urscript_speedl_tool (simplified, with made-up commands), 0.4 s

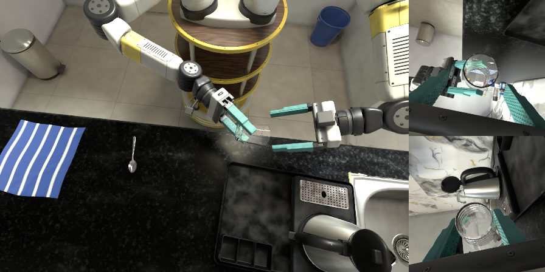R 128 534 211, 67 5 -74, -11 99 -3, 57. L 204 507 213, -89 45 6, -8 -3 -100, 95. Camera 694, 0 93 36, 100 -1 0

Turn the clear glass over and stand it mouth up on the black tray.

right: speedl(in_tool([0.000, 0.000, 0.000, 0.00, 0.00, 0.00]), a=5)
right: rq_move(143)
left: speedl(in_tool([0.002, 0.005, 0.096, 0.01, -0.03, 0.02]), a=5)
left: rq_move(35)
